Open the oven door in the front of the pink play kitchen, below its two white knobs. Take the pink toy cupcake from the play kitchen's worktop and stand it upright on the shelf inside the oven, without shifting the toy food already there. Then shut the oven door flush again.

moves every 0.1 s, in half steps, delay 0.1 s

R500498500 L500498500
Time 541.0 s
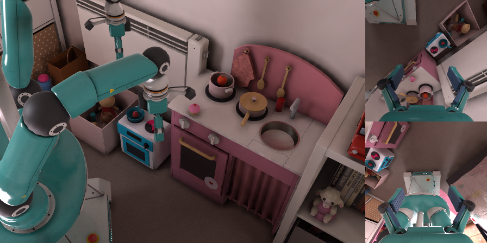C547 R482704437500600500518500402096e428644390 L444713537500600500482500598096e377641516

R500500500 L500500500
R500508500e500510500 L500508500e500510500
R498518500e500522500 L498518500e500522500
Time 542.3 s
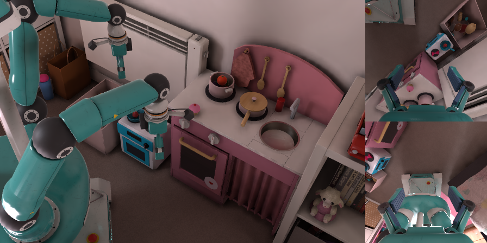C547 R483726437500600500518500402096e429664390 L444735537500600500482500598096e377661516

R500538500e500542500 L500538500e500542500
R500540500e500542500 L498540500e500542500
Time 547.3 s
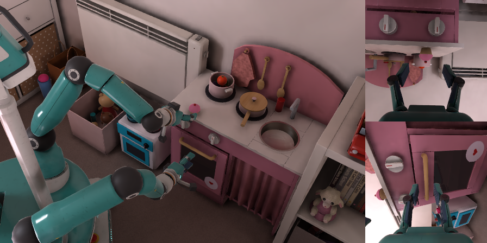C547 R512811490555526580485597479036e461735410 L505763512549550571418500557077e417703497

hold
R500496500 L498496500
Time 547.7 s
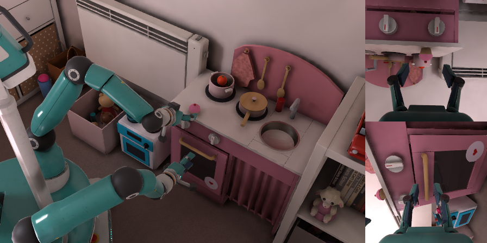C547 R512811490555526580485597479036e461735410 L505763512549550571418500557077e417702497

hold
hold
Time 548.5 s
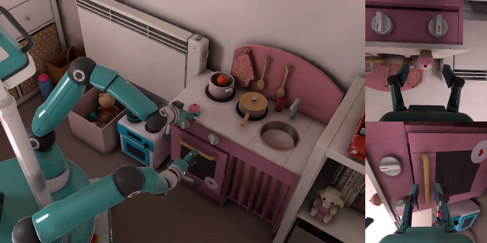C547 R517813496555526580485597479036e462739414 L510767518549550571418500557077e421705499

R524506532 L524520534
R516506525 L518516525
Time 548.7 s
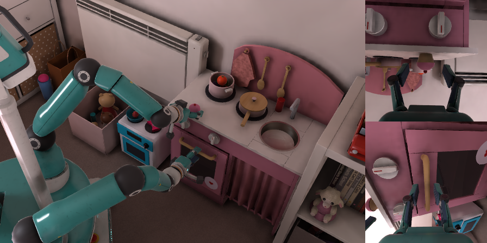C547 R520814501555526580485597479036e462743417 L513770523549551571418500557077e423708501

R507502515 L509508513
hold
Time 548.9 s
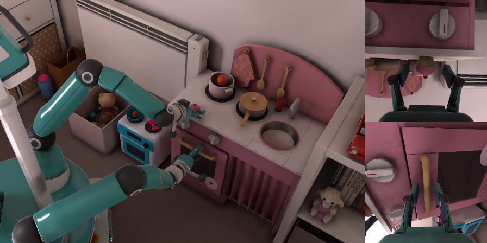C547 R522815504555526580485597479036e462745419 L515772526549551571418500557077e425709502

hold
R500496500500500500464 L500496500500500498464
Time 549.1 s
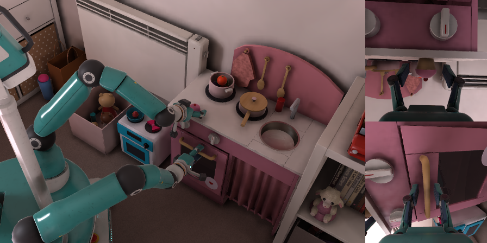C547 R522815504555526580485597479036e462746420 L516773526549551571418500557077e425710502

hold
hold
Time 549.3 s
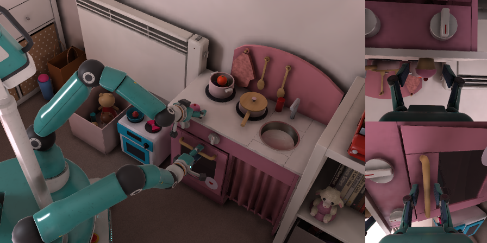C547 R522815504555526580485597479036e462746420 L516773526550550571418500557077e425710502

hold
hold
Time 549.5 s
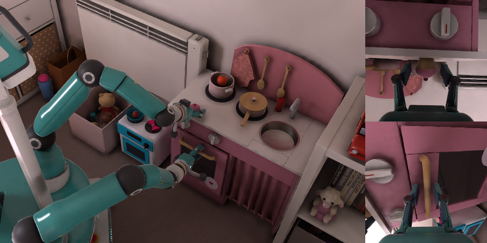C547 R522815504555526580485597479033e462746420 L516773526550550571418501557068e425710502

hold
hold
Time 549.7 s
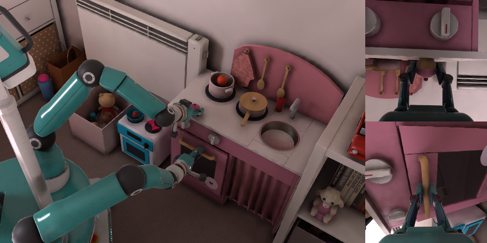C547 R522816504555526580485597479013e462746420 L516773526550550571418501557046e425710502

hold
R500494500 L498496498500500500493
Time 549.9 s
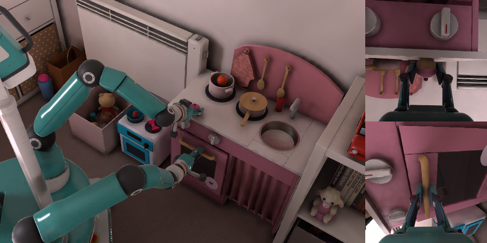C547 R522816504555526580485597478013e462746420 L516773526550550571418501557046e425710502

R498494496 L496488498500500500504
R493494489502500498500 L496480496
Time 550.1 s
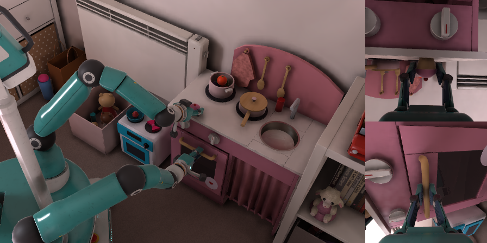C547 R522816504555526580485597478013e462746420 L516773526550550571418501557045e425710502

R487496481504500496500 L491472487
R478500468504500496500 L484468477
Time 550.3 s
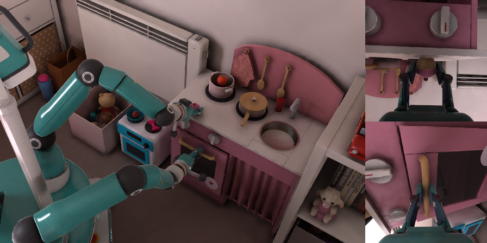C547 R522816504555526580485597479013e462746420 L515771526550550571418500557045e425709502

R466506449504500496500 L473476464
R460510443506500494500 L465492453
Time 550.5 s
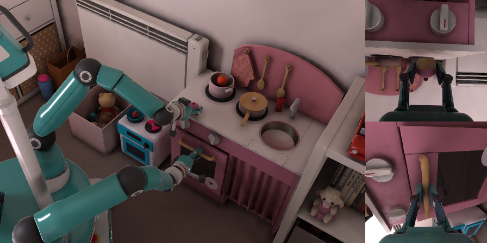C547 R520816502555523580487597481013e463746419 L514768524550550571418501557045e423707501

R458518441508500495500 L464506449
R455526434511500493500 L466518451
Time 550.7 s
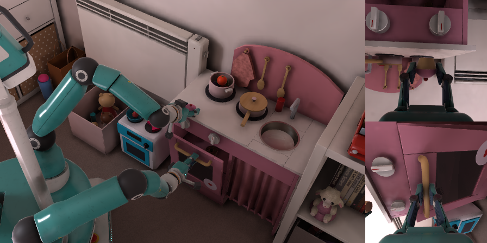C547 R516818496556519581489598484013e464746415 L510767519550550571418501557045e421705499

R455534432511500493500 L473534462
R457540435511500493500 L482550475
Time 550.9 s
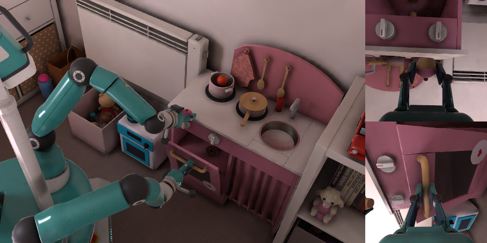C547 R511821489556514581492599488013e466748411 L507769513550550571418501557045e420705497

R459546437511500493500 L491560487
R461552439511500493500 L496562496
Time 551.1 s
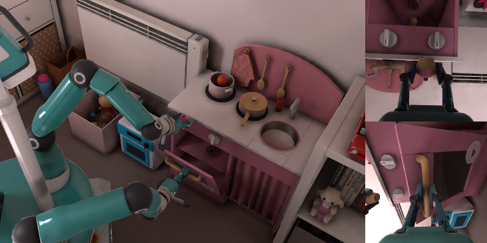C547 R506825482556509582495600492013e469753407 L505775510550550571418500557045e422706495

R462558443508500495500 L500562500
R464564447506502496500 L500562500
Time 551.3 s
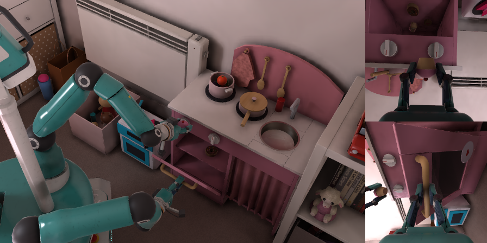C547 R502831475556503582499600497013e472761403 L504782510549550571418500557045e425708495

R468570451 L500564500
R471576456 L500564500
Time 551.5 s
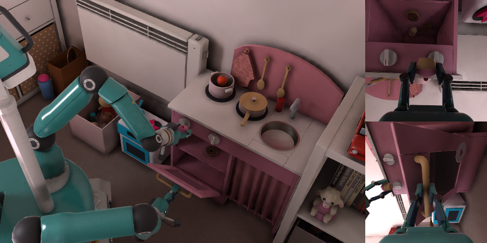C547 R498838470557500582501600500014e473770398 L504789510550550571418500557045e429711494

R475580460 L500562500
R478580466 L500562502
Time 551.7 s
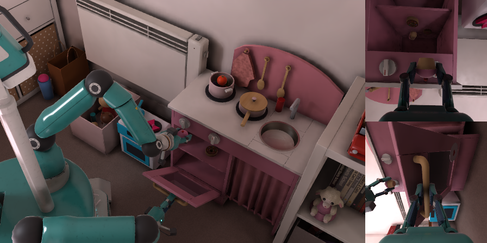C547 R494846465557499582501600500014e473779393 L504796510549550571418500557045e433715494

R484574473 L502562502
R488564479 L502560500
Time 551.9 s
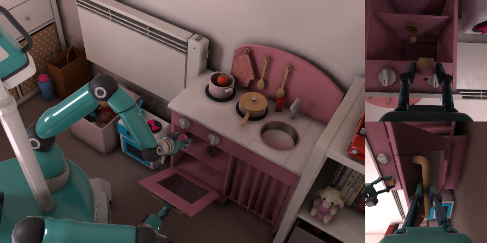C547 R492854461557499582501600500013e472788389 L505804510549550571418500557045e437719494

R493548485 L500552500
R497532492 L500538500
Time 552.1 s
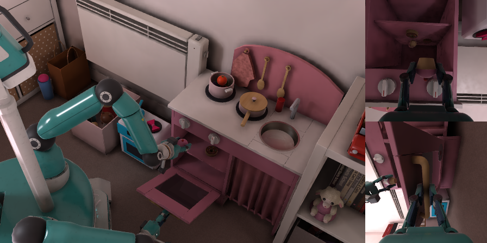C547 R490861459557499582501600500013e471795386 L505811510549550571418500557045e440724493

R498516496 L500520500
R500506498
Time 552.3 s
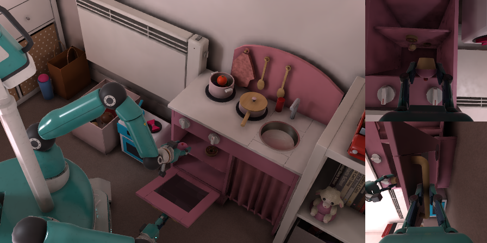C547 R490865458557499582501600500013e470799385 L505815510550550571418500557045e443727493

hold
hold
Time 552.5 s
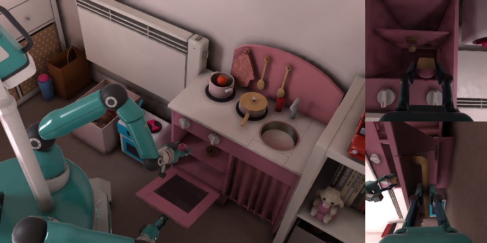C547 R490866458557499582501600500013e469800385 L505816510550550571418500557045e443728493

L506530529
L514562555
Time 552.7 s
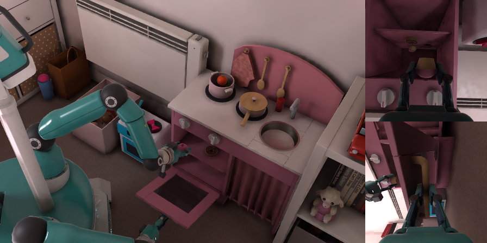C547 R490866458557499582501600500013e469800385 L505816510550550571418501557045e443728493

L521574568
L523564566
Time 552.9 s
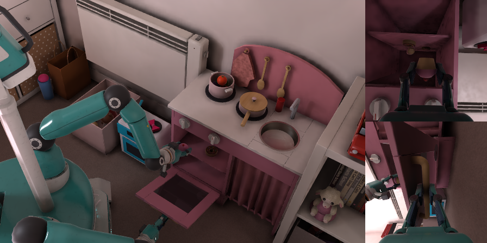C547 R490866458557500582501600500013e469800385 L507823516549550571418500557045e446734497

L529550566
L535534567
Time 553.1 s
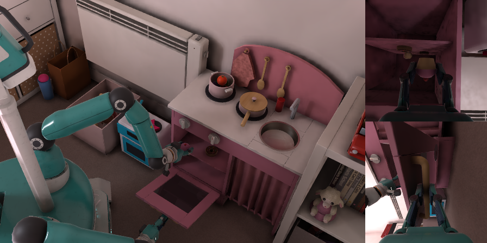C547 R490866458557500582501600500013e469800385 L509831523549550571418500557045e448740502

L539520565
L540512559
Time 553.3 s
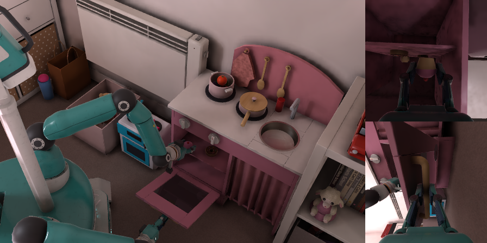C547 R490866458557500582501600500013e469800385 L513835531549550571418500557045e449745506

L529512540
L515518519
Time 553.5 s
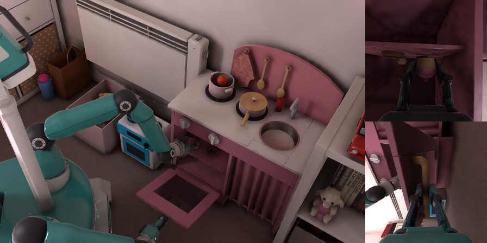C547 R490866458557500582501600500013e469799385 L517837537549550571418500557045e449749509

L504514506
L500506502500500500514
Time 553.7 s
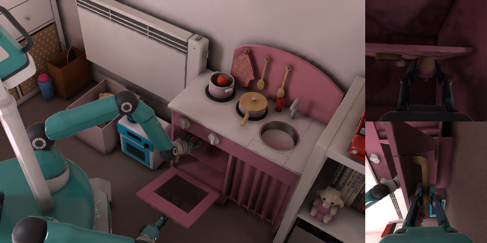C547 R490866458557500582501600500013e469799385 L519839540549550571418500557045e450752510

hold
hold
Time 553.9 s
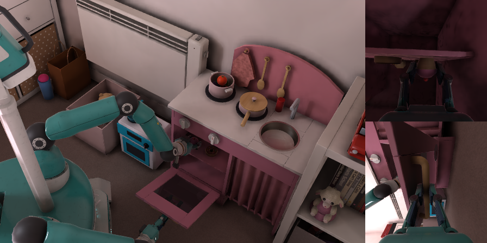C547 R490866458557500582501600500013e469799385 L519841540549550571418500557045e450753511

hold
hold
